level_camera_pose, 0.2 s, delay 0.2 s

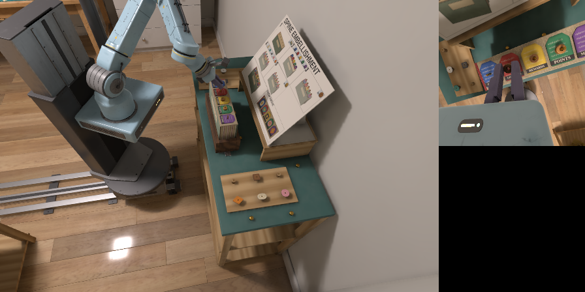R 27 665 730, 64 77 0, 1 -1 -100, 14. Base. Camera 1670, 3 83 55, 100 -4 0
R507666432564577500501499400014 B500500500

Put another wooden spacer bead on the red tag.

R507670432564576500501500400010
